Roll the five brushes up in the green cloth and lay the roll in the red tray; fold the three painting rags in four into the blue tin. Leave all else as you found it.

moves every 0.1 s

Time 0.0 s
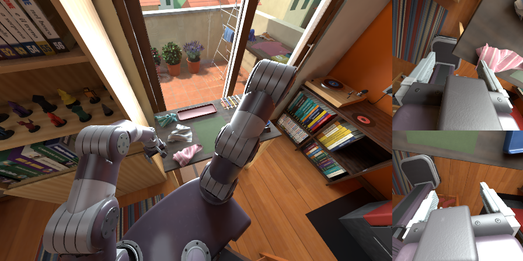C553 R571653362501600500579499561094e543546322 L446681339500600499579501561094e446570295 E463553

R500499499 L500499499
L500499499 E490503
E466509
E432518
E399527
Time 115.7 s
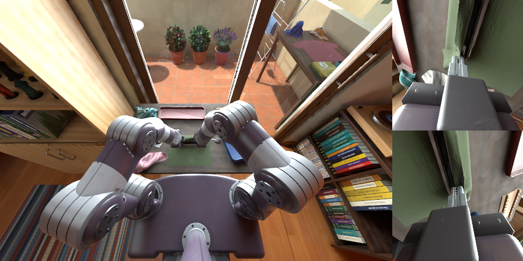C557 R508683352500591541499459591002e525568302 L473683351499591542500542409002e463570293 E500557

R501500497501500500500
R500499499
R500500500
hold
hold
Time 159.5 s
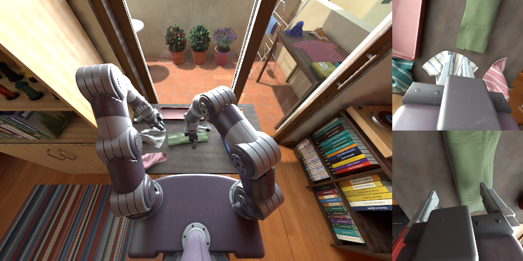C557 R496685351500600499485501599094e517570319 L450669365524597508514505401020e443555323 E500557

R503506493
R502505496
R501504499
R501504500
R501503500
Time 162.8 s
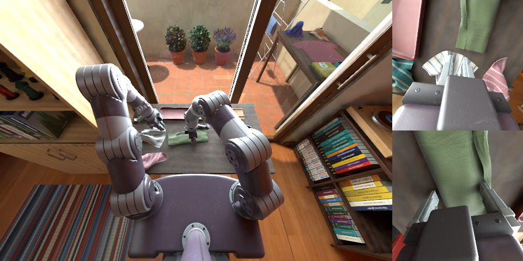C557 R495692361500600499485501599094e516579325 L450669365524597508514505401020e443555323 E500557

R500500506
hold
hold
hold
hold
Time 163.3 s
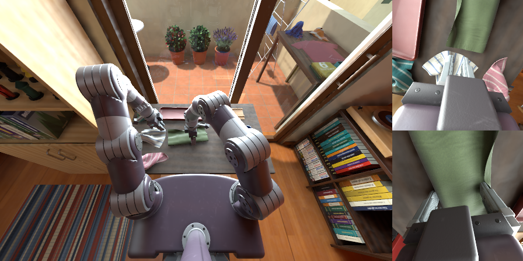C557 R495692362500600499485501599094e516580326 L450669365524597508514505401020e443555323 E500557

hold
hold
hold
hold
R500499499500500500497
R499499498
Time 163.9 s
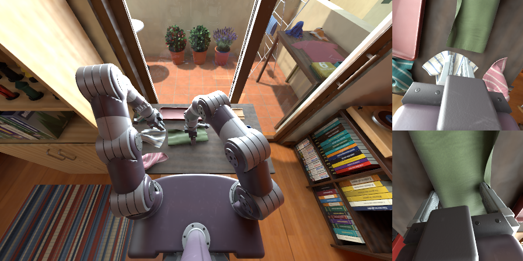C557 R495692362500600499485501599091e516580326 L450669365524597508514505401020e443555323 E500557

R499499497
R499499496500500500497
R499499496
R499499497500500501497
R500499498
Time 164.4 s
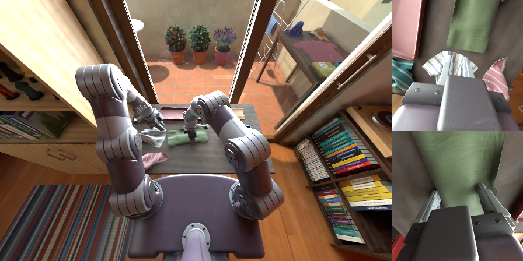C557 R494692361500600499485501599085e515580325 L450669365524597508514505401020e443555323 E500557

R501499499500500500497
R501499499
R500499499501500500497
hold
R501499499500500500497
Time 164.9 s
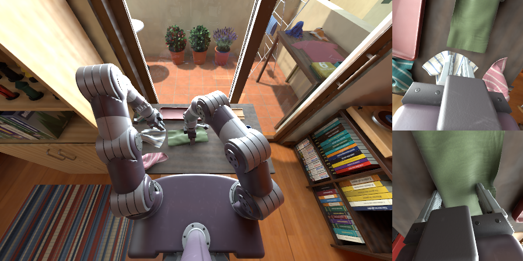C557 R494692361500600500485500599076e515579325 L450669365524597508514505401020e443555323 E500557

hold
R501499499500500500497
hold
R501499499500500500497
hold
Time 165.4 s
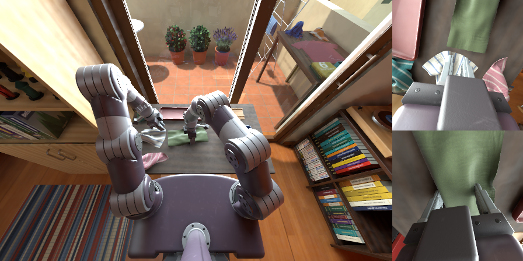C557 R494692361500600500485500599070e515579325 L450669365524597508514505401020e443555323 E500557

R500499499500500500497
hold
R501499499500500500497
hold
R501499500500500500497
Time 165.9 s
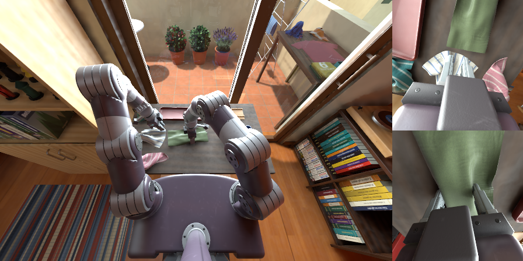C557 R494692361500600499485501599062e515579325 L450669365524597508514505401020e443555323 E500557

hold
R501499499500500500497
hold
R500500499501500501497
hold
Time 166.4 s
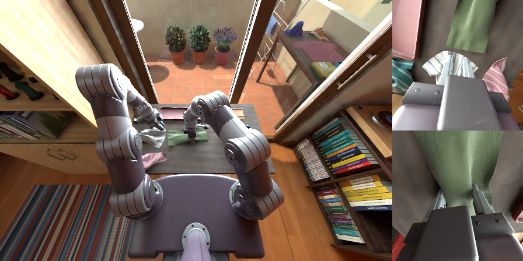C557 R494692361500600500485500599058e515579325 L450669365524597508514505401020e443555323 E500557

R501499499500500500500
hold
hold
R501499499500500500494
hold
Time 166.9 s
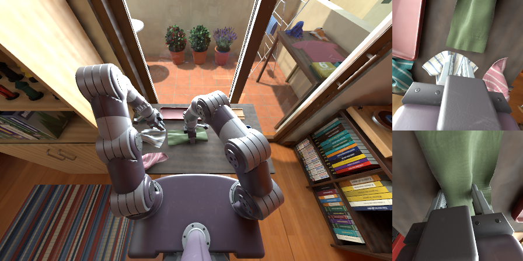C557 R494692361500600500486500599055e515579325 L450669365524597508514505401020e443555322 E500557

hold
R500500499500500500494
R500500499
hold
hold
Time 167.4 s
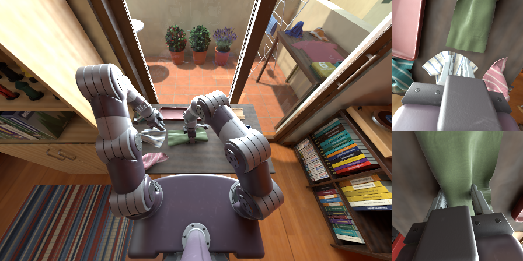C557 R494692361500600500486500599055e515579325 L450669365524597508514505401020e443555323 E500557

hold
hold
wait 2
R501500499 L491496501501500500500e495503495
R501499499 L481494504502500500500
R501496499 L476493505502500500500
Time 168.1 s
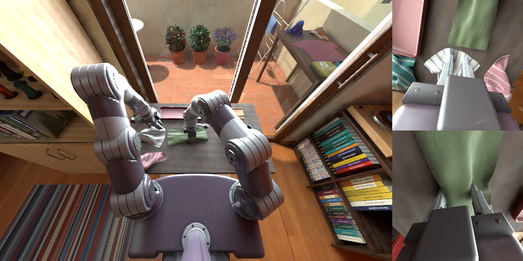C557 R494690361500600500485500599055e515578324 L446666366524597509514506401020e441554321 E500557

R501494500 L477493505502500500500
R501493500500500500504 L477494505502500500500
R501491500 L477493505502500501500
R500491500500500500494 L479493504502500501500
R500490501 L482494504
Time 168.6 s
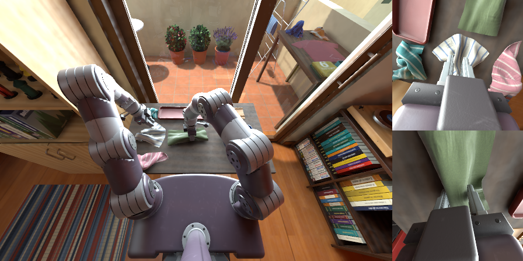C557 R494687361500600500486500599042e516575323 L434663369524596513514509401020e435555319 E500557

R499490502501501500494 L488496503
R498489503 L494497501501500500500
R498488503502502500494 L498498500
R498488503502502501500
R498488503502502501494
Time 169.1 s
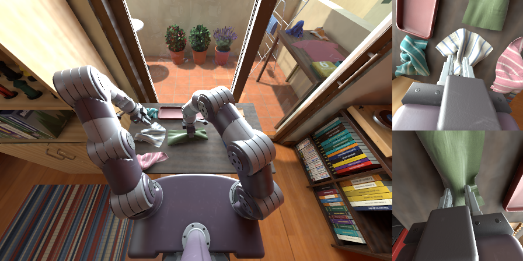C557 R493681363500600502488498599030e516572322 L430662370525596514514510402020e433555319 E500557

R498488503502502500500
R497488504502502500494
R498491503
R500495501501501500494
hold
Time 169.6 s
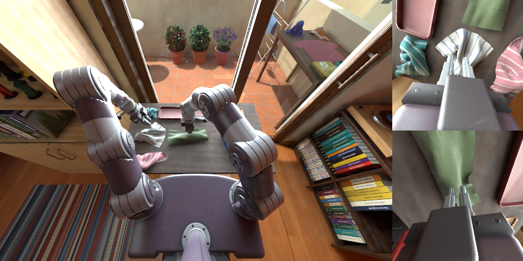C557 R491677365500600505491495599012e517570320 L430662370525596514514510402020e433555319 E500557

R501500499500500500496
hold
R501499499500500500497
hold
R502499499500500500540
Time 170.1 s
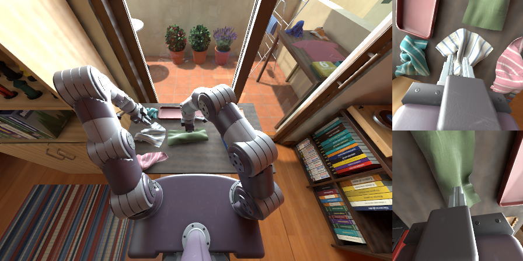C557 R491677365500600505491495599000e517570320 L430662370525596514514510402020e433555319 E500557

R510500499500499500540
R520501498499498500540
R526501498498498500540
R528501498498498500540
R528501498499497500500
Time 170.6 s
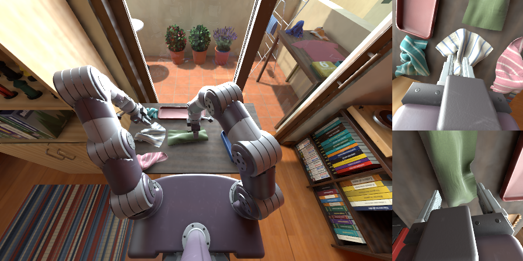C557 R501677364500600503488498599080e522568321 L430662370525596514514510402020e433555319 E500557

R528501498499497500500
R526501498499498500500
R524501498499498500500
R517501498
R510500499499499500500
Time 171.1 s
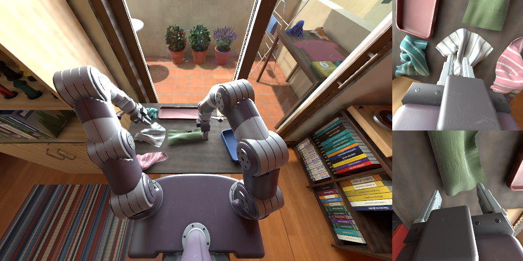C557 R513678364499600501484499599080e528567323 L430662370525596514514510402020e433555319 E500557

R505499499
hold
hold
hold
L502499500501500500500
L504498504502500500500
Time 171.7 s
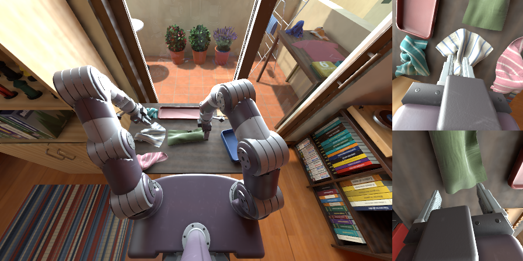C557 R514678364500600500483500599080e529567323 L430662370525596514514511402020e433555319 E500557

L508497509505500499500
L511495515508501499500
L514494521511501499500
L515493526514500499500
L514492528515499500500
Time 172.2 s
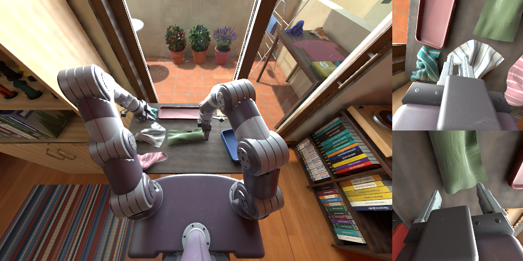C557 R514678364500600500483500599080e529567323 L435661380526592528514526404020e436555320 E500557

L512490528516498503500
L509490527516497505500
L506492523514495507500
L502495518511494510500
L498498510507493512500
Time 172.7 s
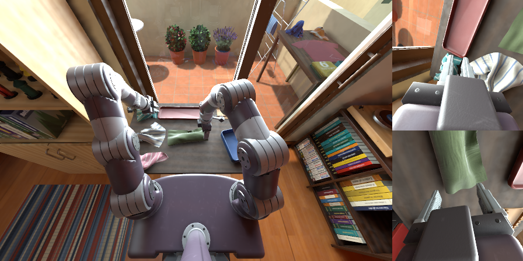C557 R514678364500600500483500599080e529567323 L439657393514585551515549414020e441554321 E500557

L496502501503493512500e513500500
L497506491498493512500
L499510481493493512500
L503512472489494510500
L507516465486496507500e513499501
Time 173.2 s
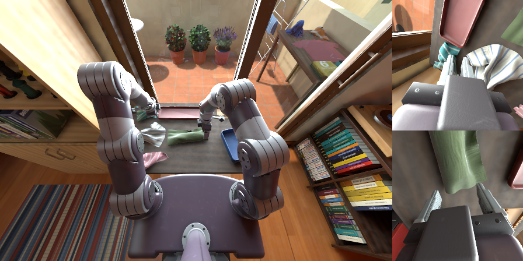C557 R514678364500600500483500599080e529566323 L438660387491589545515546413020e448552320 E500557

L513517460484497504500
L519517456482499501500
L523515456482501498500
L526513459483502496500
L527510463485502494500
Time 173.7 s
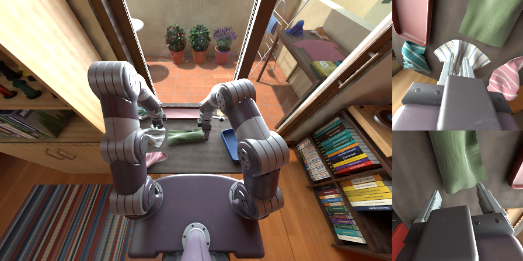C557 R514678364500600500483500599080e529566323 L447668366489598517515518403020e454552320 E500557

L526507468487502493500
L522504475490502494500
L518502482493502495500
L512501488495501496500
L506500494
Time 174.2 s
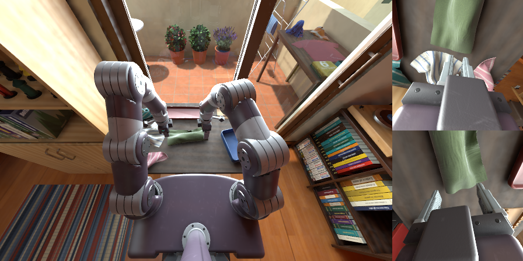C557 R514678364500600500483500599080e529566323 L458671355499600501513501401020e457552320 E500557

hold
L500499499
hold
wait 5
L501504499500500500540
L501509499500500500540
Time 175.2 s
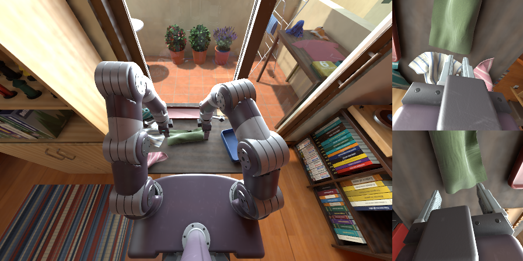C557 R514678364500600500483500599080e529566323 L458671354500600500513500401031e457553321 E500557

L502512499500500500540
L502511500500500500520
L502510500
L502510499
L502506499
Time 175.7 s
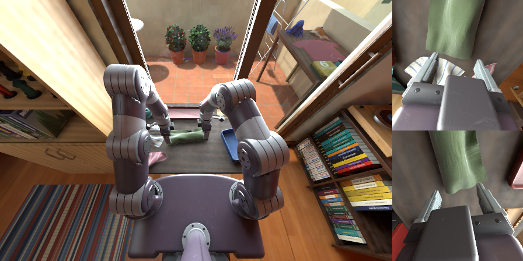C557 R514678364500600500483500599080e529566323 L459678354500600499513499401080e458557325 E500557

L501502499
hold
hold
R501506499500500500504 L500505498501500500504
R501512499 L500512498
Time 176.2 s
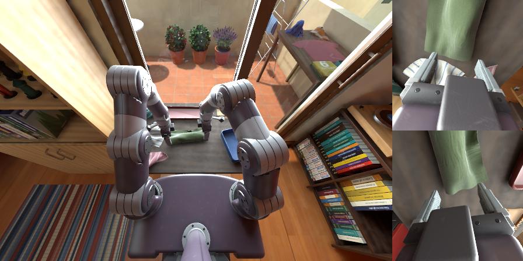C557 R514680364500600500483500599084e529567323 L459680354500600500513500401084e458558326 E500557

R501515499 L500516498
R501515499 L499515499
R501515498 L499514497
R501513498 L500512498
R501510499 L500510498
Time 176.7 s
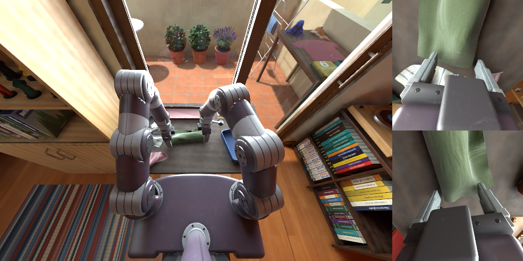C557 R515687364500600500483500599084e528573326 L459688353500600500513500401084e458564330 E500557

R501506500 L500507499
R500504499 L500504499
R500503499 L500503499
R500503499 L500503499
R501503499 L500503499
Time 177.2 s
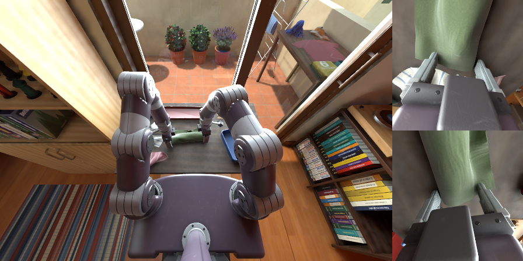C557 R514690364500600500483500599084e528575327 L459691353500600500513500401084e458566332 E500557

hold
hold
R500500499 L501499499
hold
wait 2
R500500499500500500494 L500499499500500500494
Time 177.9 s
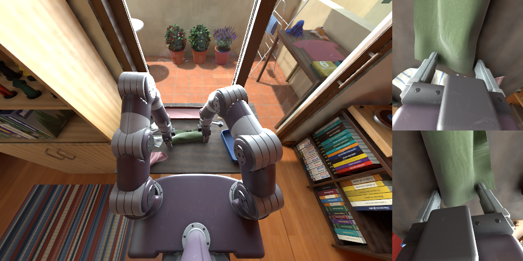C557 R514690364500600500483500599084e528575327 L459691353500600500513500401084e458567332 E500557

hold
R501500499500500500494 L500499499500500500494
hold
R500500499500500500494 L500500500500500500494
hold
